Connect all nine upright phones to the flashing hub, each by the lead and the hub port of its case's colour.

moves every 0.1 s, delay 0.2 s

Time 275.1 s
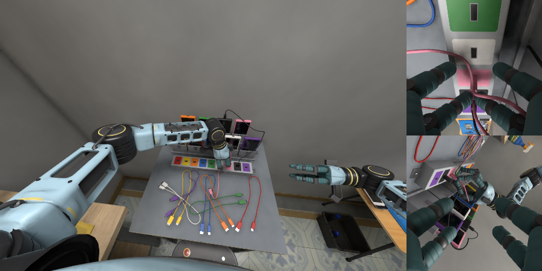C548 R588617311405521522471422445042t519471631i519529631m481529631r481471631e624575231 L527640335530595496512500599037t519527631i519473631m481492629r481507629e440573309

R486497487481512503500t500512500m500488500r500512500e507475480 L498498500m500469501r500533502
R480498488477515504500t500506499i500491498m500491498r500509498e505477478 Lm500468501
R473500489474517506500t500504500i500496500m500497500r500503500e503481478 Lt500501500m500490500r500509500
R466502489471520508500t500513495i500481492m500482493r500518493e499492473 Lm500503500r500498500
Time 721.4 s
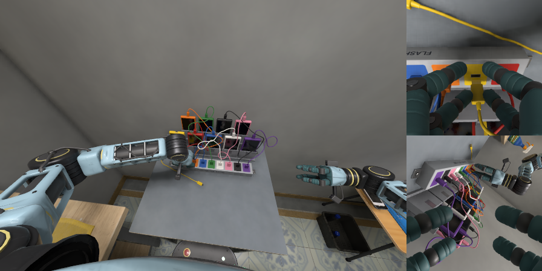C548 R589618310405521521471422445037t519473611i519527611m481527611r481473611e624575231 L480638334500595532401496511015t519516631i519485631m481491632r481518634e406581294

hold
hold
hold
hold
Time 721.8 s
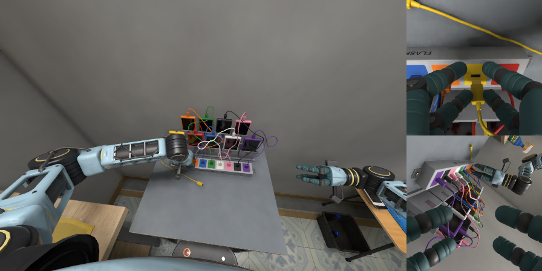C548 R589618310405521521471422445037t519473611i519527611m481527611r481473611e624575231 L480638334500595532401496511015t519516631i519485631m481491632r481518634e406581294

hold
hold
hold
hold
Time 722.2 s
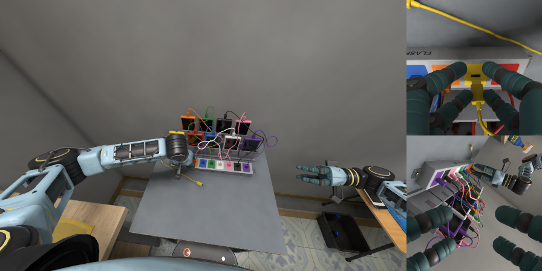C548 R589618310405521521471422445037t519473611i519527611m481527611r481473611e624575231 L480638334500595532401496511015t519516631i519485631m481491632r481518634e406581294

hold
hold
hold
hold
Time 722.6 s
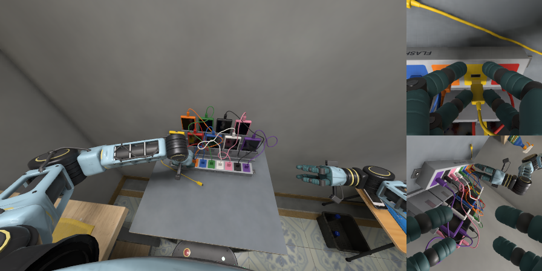C548 R589618310405521521471422445037t519473611i519527611m481527611r481473611e624575231 L480638334500595532401496511015t519516631i519485631m481491632r481518634e406581294

hold
hold
hold
hold
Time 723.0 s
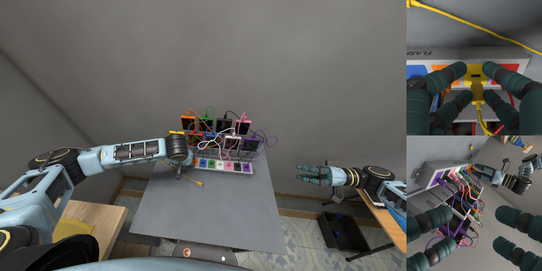C548 R589618310405521521471422445037t519473611i519527611m481527611r481473611e624575231 L480638334500595532401496511015t519516631i519485631m481491632r481518634e406581294

L499500499501501501500
L499501499501503502500
L500503499501503503500
L500504499
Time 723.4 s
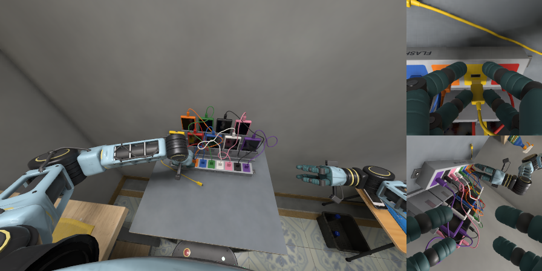C548 R589618310405521521471422445037t519473611i519527611m481527611r481473611e624575231 L480638334500595533401496512015t519516631i519485631m481491632r481518634e406581294

L500505499500501501500
L499505499
L499505499
L499505500
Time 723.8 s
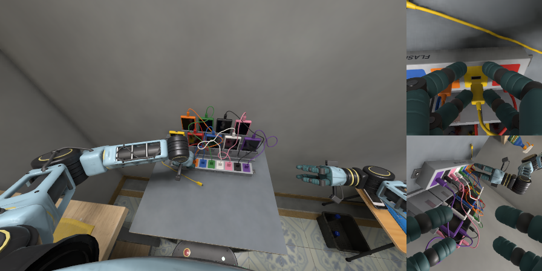C548 R589618310405521521471422445037t519473611i519527611m481527611r481473611e624575231 L480639334498594533401493514015t519516631i519485631m481491632r481518634e407582294

L499505500
L499505500
L499506500e501499501
L499507500
